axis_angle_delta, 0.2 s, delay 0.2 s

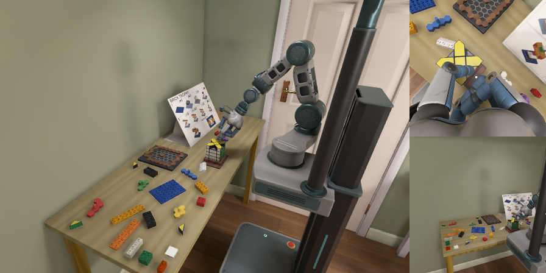R 396 -105 112, 44 28 -85, 2 -95 -30, 29, tips 0 -24 158, -23 0 97, 0 24 158, 14 0 131. Base. Camera 29 945 701, 35 -81 -47, -91 -42 4

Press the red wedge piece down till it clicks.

position: 0.0 0.0 -1.6; rotation: -0.85 0.52 -0.13 1.9; gripper: 3.4; thumb: 0.0 -0.5 0.1; index: -0.1 0.0 0.1; middle: 0.0 0.0 0.0; ring: 0.3 0.0 -0.3
base: 0.0 0.0 0.0
